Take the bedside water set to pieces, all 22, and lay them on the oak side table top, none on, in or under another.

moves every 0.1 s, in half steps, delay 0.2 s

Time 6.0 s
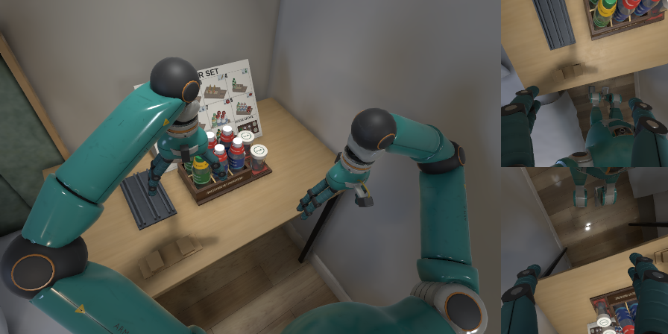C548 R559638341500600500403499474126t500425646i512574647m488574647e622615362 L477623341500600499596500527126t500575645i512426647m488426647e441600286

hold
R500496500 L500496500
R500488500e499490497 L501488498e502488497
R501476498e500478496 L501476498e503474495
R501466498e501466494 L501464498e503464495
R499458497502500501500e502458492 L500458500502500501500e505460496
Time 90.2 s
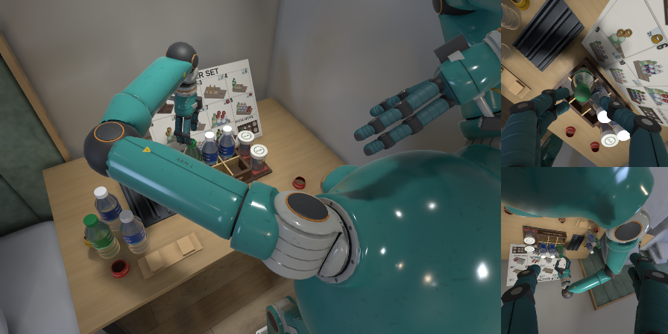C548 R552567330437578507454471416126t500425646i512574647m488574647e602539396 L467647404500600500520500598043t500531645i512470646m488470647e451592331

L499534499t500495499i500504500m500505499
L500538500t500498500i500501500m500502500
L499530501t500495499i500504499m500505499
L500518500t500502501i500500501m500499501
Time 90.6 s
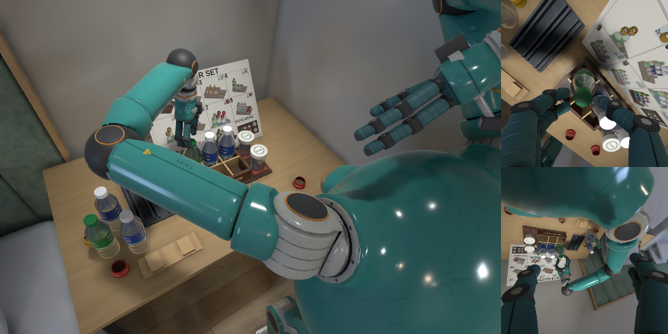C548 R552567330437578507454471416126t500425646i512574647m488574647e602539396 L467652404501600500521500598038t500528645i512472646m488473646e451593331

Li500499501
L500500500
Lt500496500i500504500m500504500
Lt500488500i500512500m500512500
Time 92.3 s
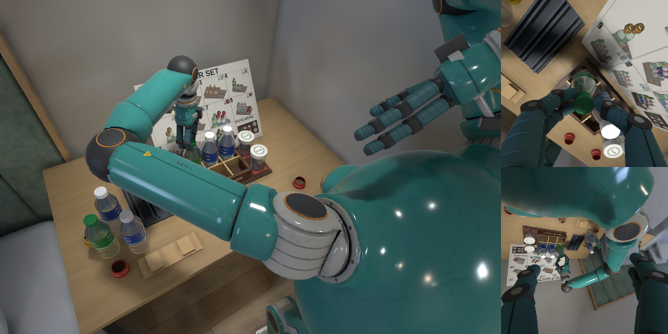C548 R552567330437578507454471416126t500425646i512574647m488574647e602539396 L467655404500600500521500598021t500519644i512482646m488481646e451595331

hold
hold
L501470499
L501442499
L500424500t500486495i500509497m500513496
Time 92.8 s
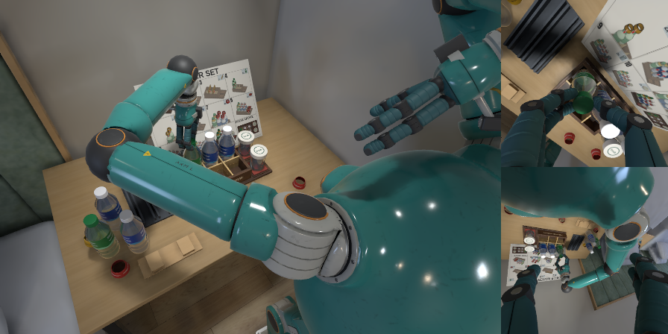C548 R552567330437578507454471416126t500425646i512574647m488574647e602539396 L467655404500600500521500598021t500519644i512482646m488481646e451595331

L501424496t500484494i500511496m500515495
L501440482t500482493i500513495m500516494
L499466460t500482492m500517494
L497486431
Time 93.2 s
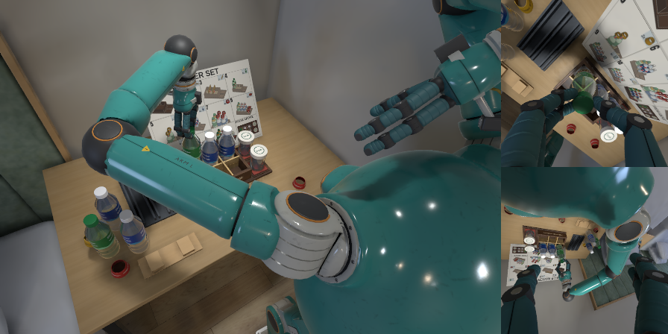C548 R552567330437578507454471416126t500425646i512574647m488574647e602539396 L467641403500600500521500598020t500519644i512482646m488481646e451589330

L494494407
L494506395500500500500
L496516394
L496528400
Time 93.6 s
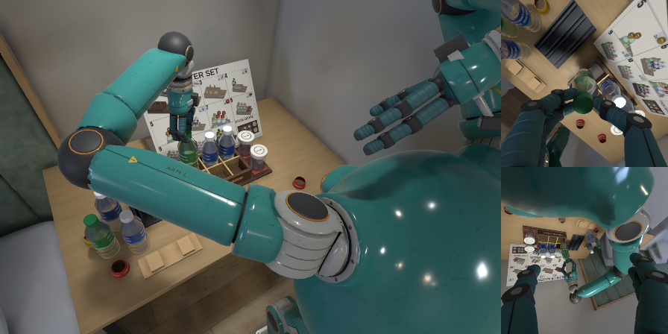C548 R552567330437578507454471416126t500425646i512574647m488574647e602539396 L466636390500600500521500598020t500519644i512482646m488481646e448586318

L494540404
L496552417
L497558436
L499556460
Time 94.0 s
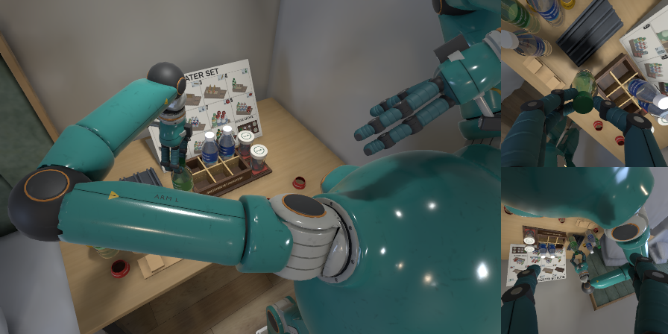C548 R552567330437578507454471416126t500425646i512574647m488574647e602539396 L465643368500600501521499598020t500519644i512482646m488481646e446582295

L498548482
L500536494
L500524500
L500510500
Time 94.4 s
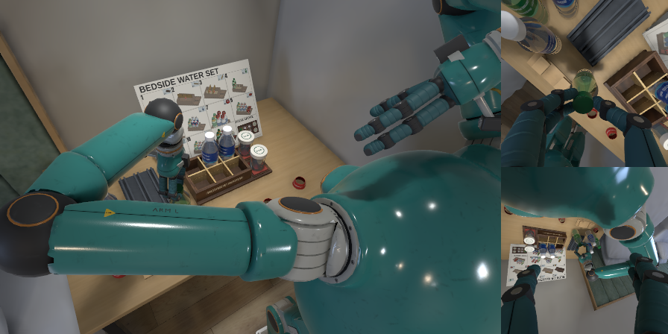C548 R552567330437578507454471416126t500425646i512574647m488574647e602539396 L465655358500600500521500598020t500519644i512482646m488481646e448581287

hold
hold
hold
L500504500t500486495i500510497m500513496
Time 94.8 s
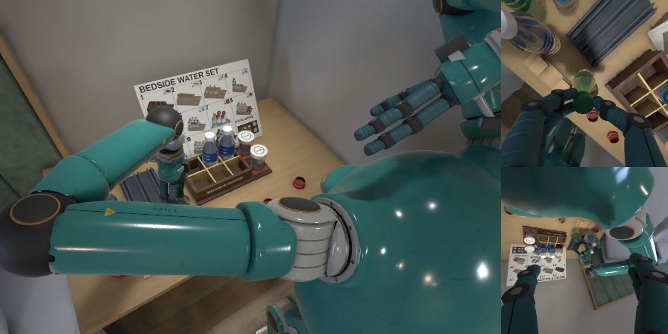C548 R552567330437578507454471416126t500425646i512574647m488574647e602539396 L465658358500600500521500598020t500519644i512483646m488481646e447582287

Lt500495499i500503499m500504499
Lt500501500i500499500m500499500
L500500500t500502500i500498500m500498500
L500478500t500503500i500497500m500497500
L501452501t500503500i500496500m500496500
L505448513t500509500i500490500m500491500e502486510
L511460532e497498535
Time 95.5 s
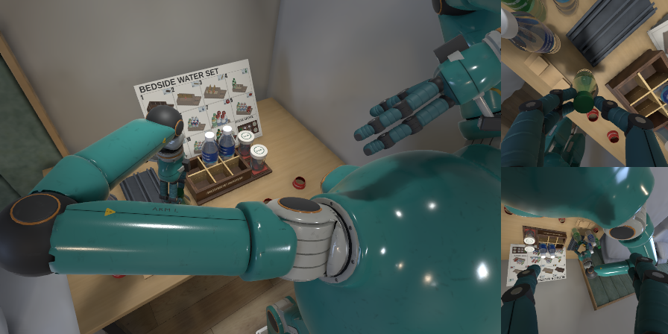C548 R552567330437578507454471416126t500425646i512574647m488574647e602539397 L465656358500600500521500598025t500522645i512480646m488479647e447582287

L517468560
L522476584m500498500
L525478598
L530484600
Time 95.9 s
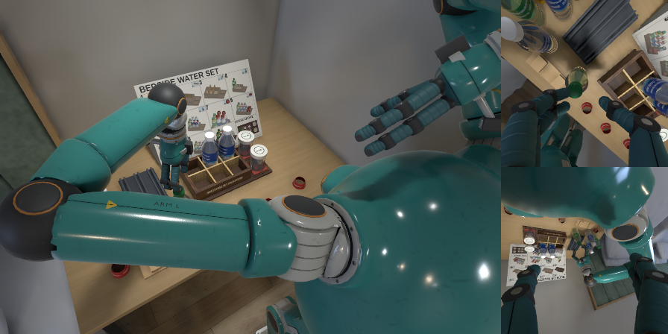C548 R552567329437578507454471416126t500425646i512574647m488574647e602539397 L467647365500600500521500598042t500530645i512471646m488471647e447582293

L530490600
L528494601
L527498600i500500501
L527502594501498501500
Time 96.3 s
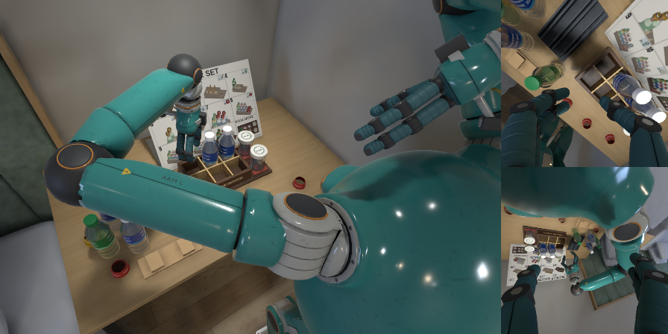C548 R552567330437578507454471416126t500425646i512574647m488574647e602539396 L473643386500600500521500598043t500531645i512470646m488470647e447588316

L524508580
L519512565
L513518542
L505520521
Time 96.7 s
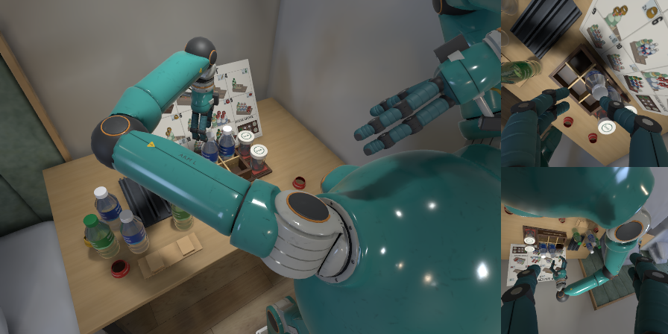C548 R552567330437578507454471416126t500425646i512574647m488574647e602539396 L478644406500600500520500598044t500531645i512470647m488470647e454591336

L502514507
L501506501500500500500
hold
L500500500
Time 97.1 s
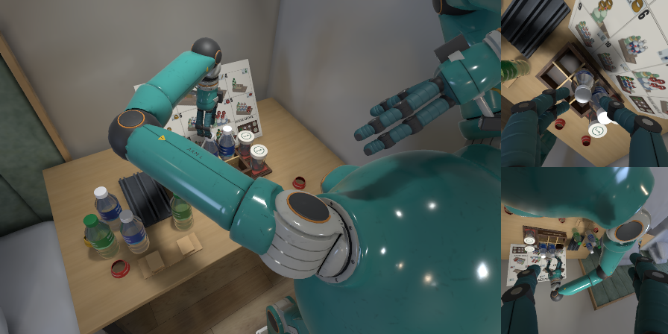C548 R552567330437578507454471416126t500425646i512574647m488574647e602539396 L480647413500600500520500598044t500531645i512470647m488470647e457594342

L500502500i500501500m500501500
L500516500t500497500i500504499m500503500
L500530500t500498501i500501500m500502500
L500534500500502500500t500497499i500504499m500503499
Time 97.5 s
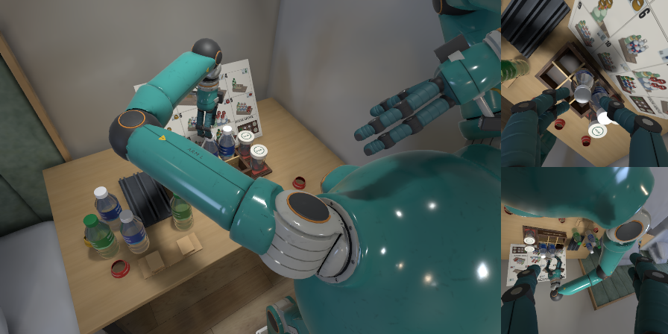C548 R552567330437578507454471416126t500425646i512574647m488574647e602539396 L480648413500600500520500598043t500531645i512471647m488471647e457594342

L500528500t500500501i500499500m500499500
L500516500i500499500m500499500
Lt500501500
hold
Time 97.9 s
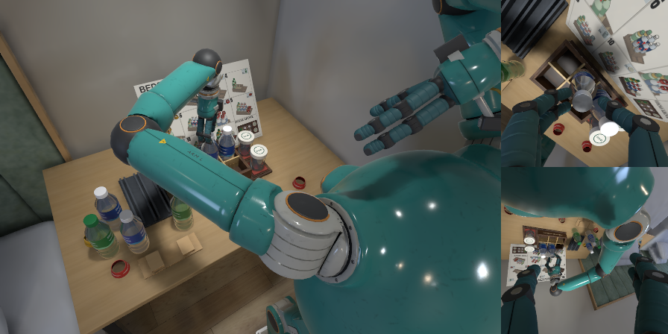C548 R552567330437578507454471416126t500425646i512574647m488574647e602539396 L480654413500600500521500598039t500529645i512473646m488472646e457597342

Lt500495500i500504500m500504500
Lt500488500i500512500m500511500
Lm500512500
Lt500498500i500502500m500502500
Lt500493497i500504498m500505498
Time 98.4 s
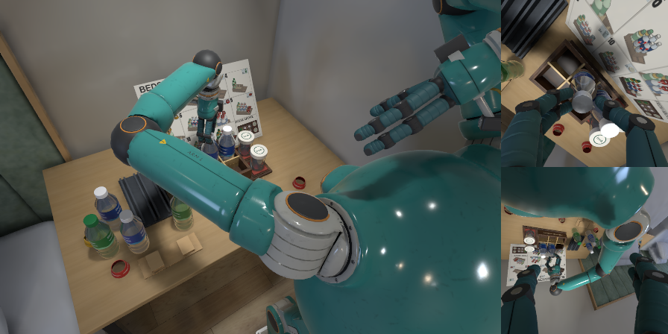C548 R552567330437578507454471416126t500425646i512574647m488574647e602539396 L480655413500600500521500598026t500522646i512479647m488478647e457597342

Lt500485493i500510496m500511496
Lt500480491i500515494m500515494
Lt500482492i500514495
Lt500481492i500515495m500516494
Lm500516495
hold
L500494500
L500472500
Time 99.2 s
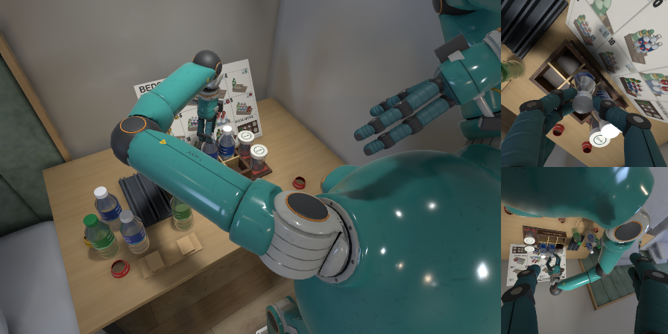C548 R552567330437578507454471416126t500425646i512574647m488574647e602539396 L480655413500600500521500598020t500518644i512482646m488480646e457597342

L500444500e501466499
L500426500
L501422496
L501438482
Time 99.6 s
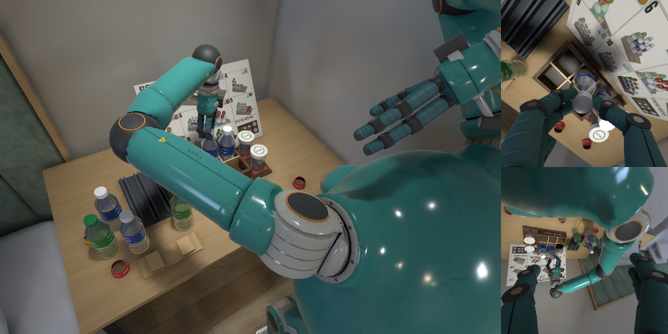C548 R552567330437578507454471416126t500425646i512574647m488574647e602539396 L480649413500600500521500598020t500518644i512482646m488480646e457594342

L503454465
L504466438
L506470412
L507480399
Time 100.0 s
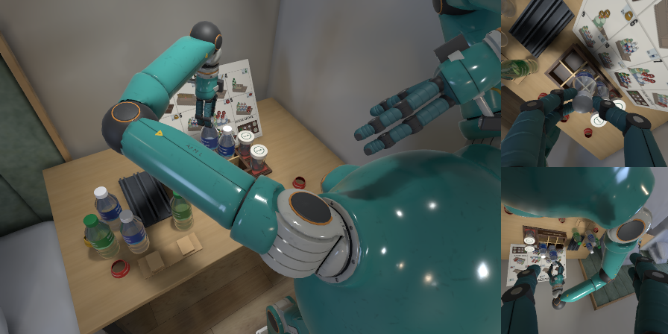C548 R552567330437578507454471416126t500425646i512574647m488574647e602539396 L480636409500600500521500598020t500518644i512482646m488480646e456587339

L507494397
L507510399
L506526404
L505544416
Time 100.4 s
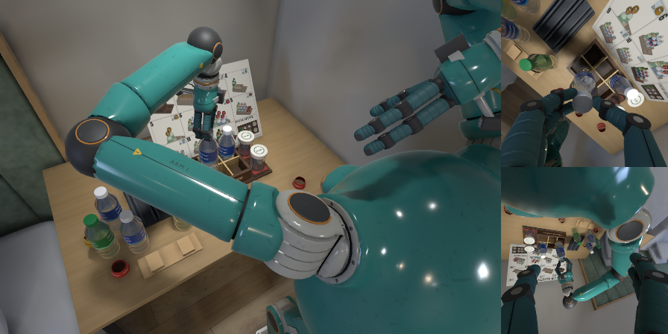C548 R552567329437578507454471416126t500425646i512574647m488574647e602539396 L482632388499600501521499598020t500518644i512482646m488480646e449584322

L505556431
L504568452
L502572469
L501564484e497512489
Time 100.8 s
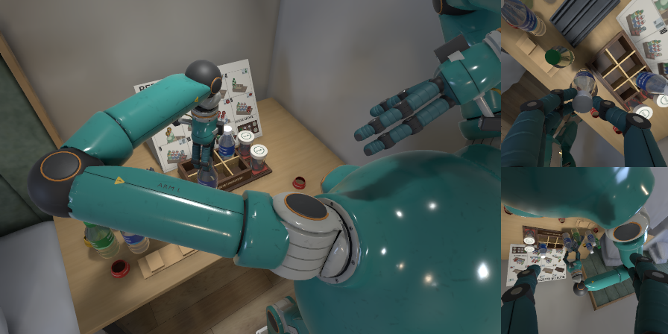C548 R552567329437578507454471416126t500425646i512574647m488574647e602539396 L483641370500600500521500598020t500518644i512482646m488480646e446584305

L501550493
L501534499
L500522500
L500510500
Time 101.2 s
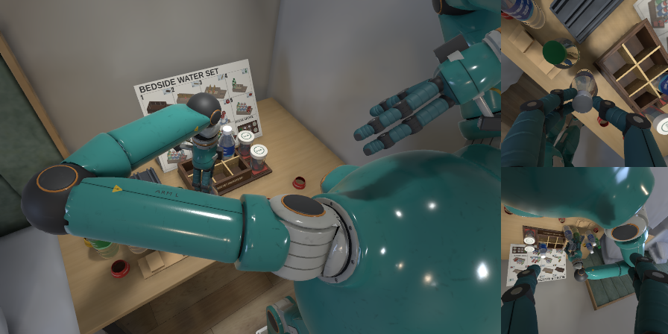C548 R552567330437578507454471416126t500425646i512574647m488574647e602539396 L484655366500600500521500598020t500518644i512482646m488480646e445587302

hold
Lt500482493m500517494
hold
L499504499t500487495i500511496m500513495
Lt500495498i500504499m500504499
L500502497t500501500i500499500m500499500
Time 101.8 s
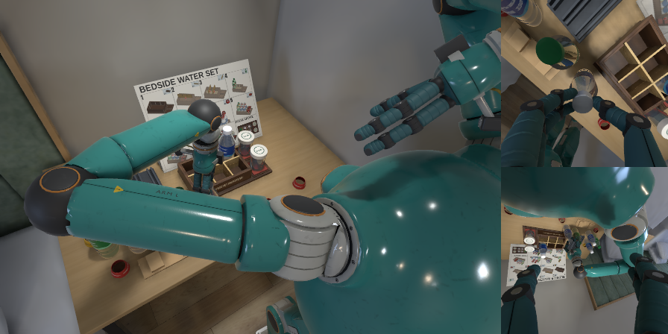C548 R552567330437578507454471416126t500425646i512574647m488574647e602539396 L484658366500600500521500598020t500518645i512482646m488481646e445588302

Lt500501500i500497500m500497500
L499498499t500502500i500496500m500496500
L500474500t500503500i500496500m500495500
L500450503t500510500i500491500m500492500
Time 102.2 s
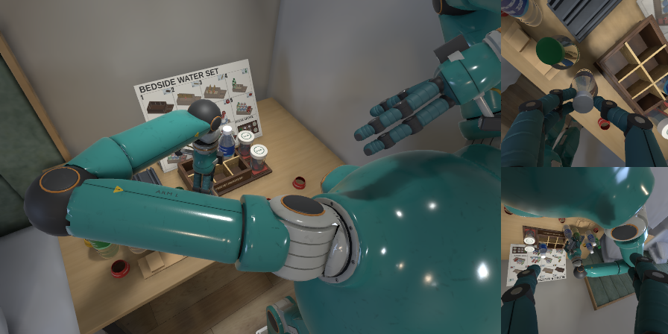C548 R552567330437578507454471416126t500425646i512574647m488574647e602539396 L484658365500600500521500598024t500521645i512480646m488479646e445588302

L503450514t500511500
L507462531t500507500
L512470560499500499500
L515474586
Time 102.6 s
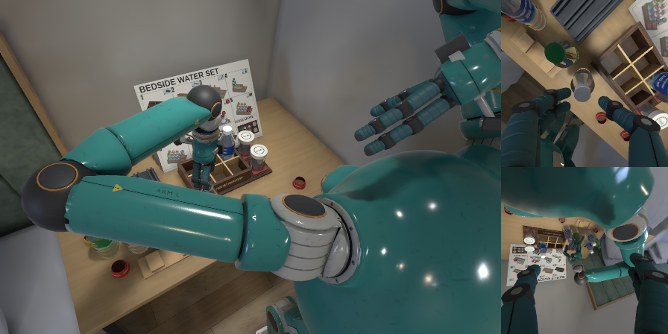C548 R552567329437578507454471416126t500425646i512574647m488574647e602539396 L484649368500600500521500598042t500531645i512472646m488471646e446586303

L518480600
L519486603
L519492603e534506595
L519496603
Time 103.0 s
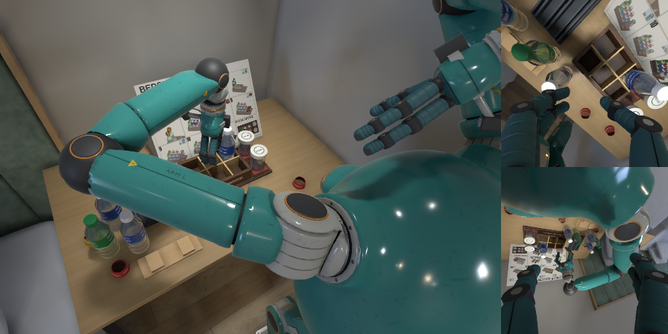C548 R552567330437578507454471416126t500425646i512574647m488574647e602539396 L487644386501600499521501598044t500531645i512471646m488470646e448589320

L518500600
L518506597
L515508583
L512512566
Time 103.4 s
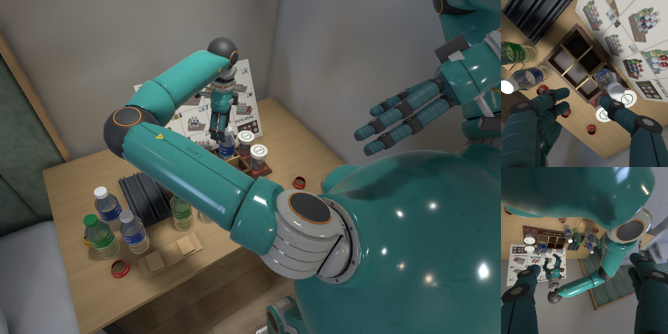C548 R552567330437578507454471416126t500425646i512574647m488574647e602539396 L491643408501600499521501598044t500531645i512470646m488470646e456591340

L507518542
L503520523
L500514508
hold
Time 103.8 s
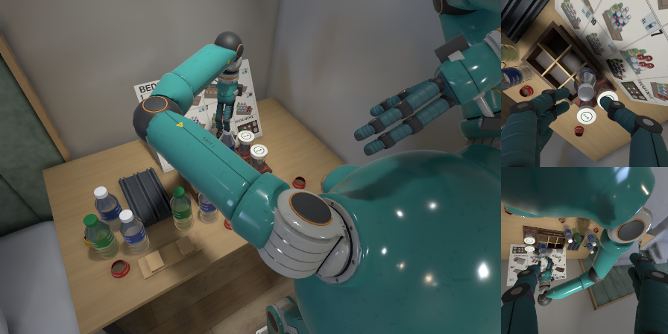C548 R552567330437578507454471416126t500425646i512574647m488574647e602539396 L493646421500600499521501598044t500531645i512470646m488470646e464593352

hold
hold
hold
L500500500500498500500
L500502500
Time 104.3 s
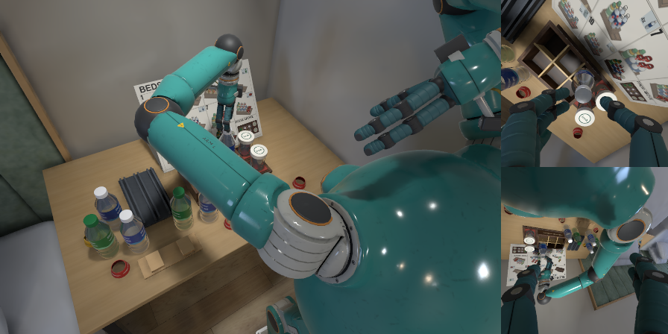C548 R552567330437578507454471416126t500425646i512574647m488574647e602539396 L493648421500600500521500598044t500531645i512470646m488470646e465594353

hold
hold
hold
L500516500t500499500i500501500m500501500
L500530500501502501500t500495499i500504499m500504499
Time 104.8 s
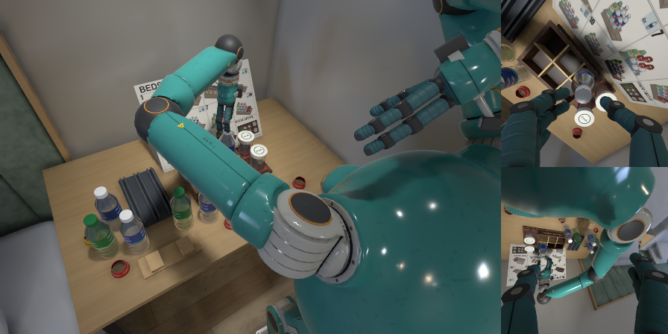C548 R552567330437578507454471416126t500425646i512574647m488574647e602539396 L493648421500600500520500598044t500531645i512470646m488470646e465594353

L500534500t500498500i500501500m500502500
L500526500t500492499i500506499m500506499
L500514500t500499500i500501500m500501500
Lt500502501i500499501m500499501
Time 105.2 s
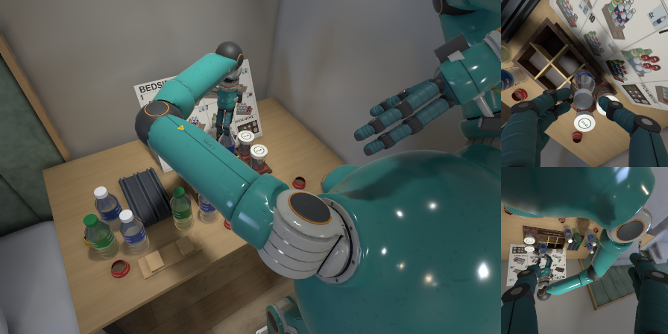C548 R552567330437578507454471416126t500425646i512574647m488574647e602539396 L493653421500600500521500598039t500529645i512473646m488472646e465596352

hold
Lt500497501i500502501m500503501
Lt500489500i500511500m500512500
Lt500488500i500512500
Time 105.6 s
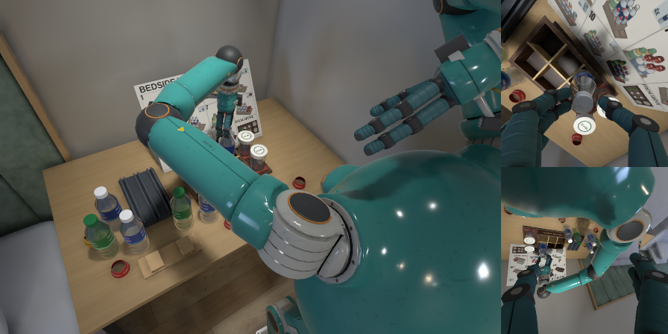C548 R552567330437578507454471416126t500425646i512574647m488574647e602539396 L493655421500600500521500598039t500529645i512473646m488473647e465597352

Lt500495499i500505499m500505499
Lt500490495i500506497m500509496
L500502500t500487494i500508496m500511495
Lt500488495
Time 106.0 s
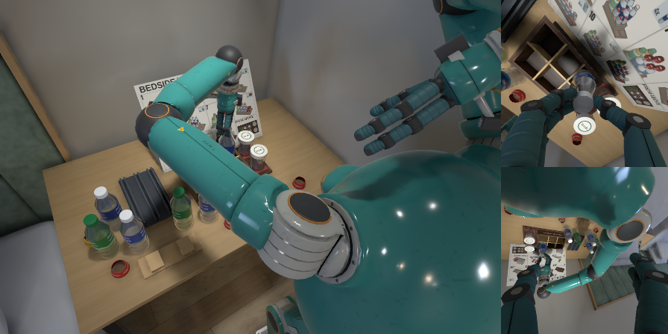C548 R552567330437578507454471416126t500425646i512574647m488574647e602539396 L493655421500600500521500598023t500520646i512481647m488480647e465597352

Lt500487495i500509497m500513496
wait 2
L500472500i500509498
L500444500
L501422501t500485495i500510497m500513496
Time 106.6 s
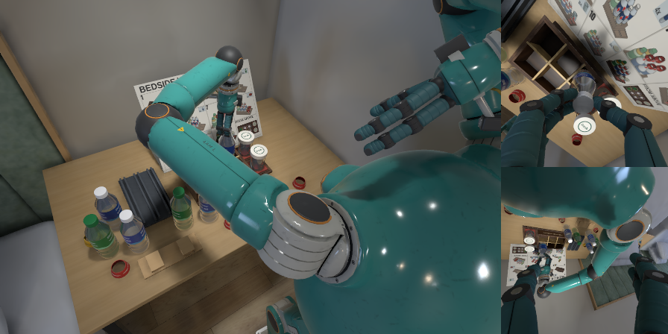C548 R552567330437578507454471416126t500425646i512574647m488574647e602539396 L493655421500600500521500598021t500519645i512482645m488481646e465597352

L503422497t500483494i500511496m500515495
L502436483499504499500t500481492i500513495m500517494
L505456466499508499500t500481491m500518493
L508466439500516500500
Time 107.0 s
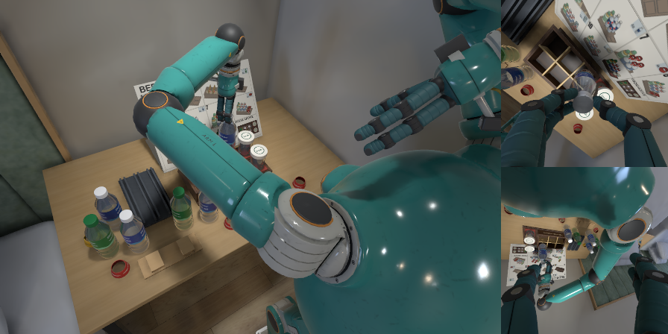C548 R552567330437578507454471416126t500425646i512574647m488574647e602539396 L494639421500600500521500598020t500519645i512483646m488481647e465590352

L512470418500522500500
L514480403499524499500
L515494399499524499500
L514512401500524500500
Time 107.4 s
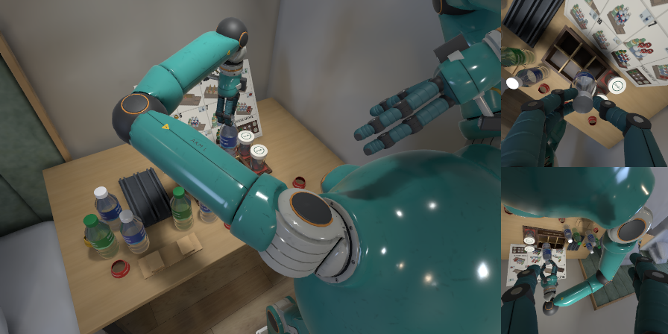C548 R552567330437578507454471416126t500425646i512574647m488574647e602539396 L496632407500600501533499594020t500518644i512483646m488481647e459587345

L514526406499524499500
L513544419497522500500
L511558436497516500500e482514458
L506568456499510499500e485520466
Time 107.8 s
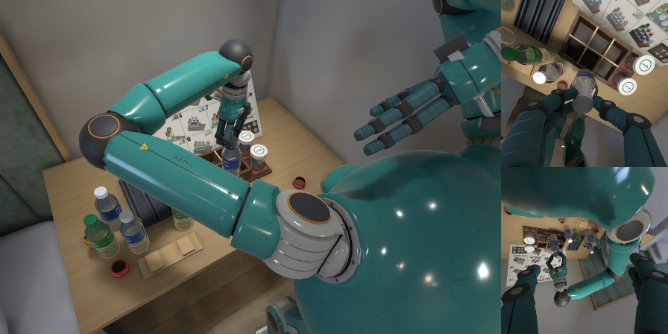C548 R552567330437578507454471416126t500425646i512574647m488574647e602539396 L499636386500600501550499587020t500518644i512483646m488481647e452587330

L503570470499508499500e489526479
L504564484
L503548494
L500532500
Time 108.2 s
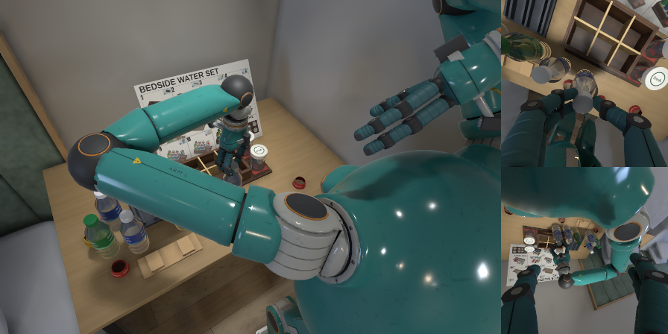C548 R552567330437578507454471416126t500425646i512574647m488574647e602539397 L500651377500600500556500583020t500518644i512483646m488481647e449591323

L499522499
L500510500
hold
hold
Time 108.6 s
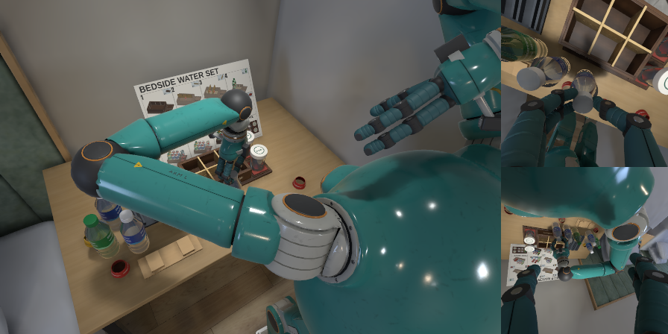C548 R552567330437578507454471416126t500425646i512574647m488574647e602539396 L500658377500600500556500583020t500518644i512483646m488481646e448595323

hold
L500504500t500490497i500507498m500509497
L500506500t500500501i500500501m500500501
Lt500501500i500498500m500498500
L499500499500500500500t500502500i500497500m500497500
L499476499t500503499i500496499m500496499
L499452501t500499499i500501500m500501500
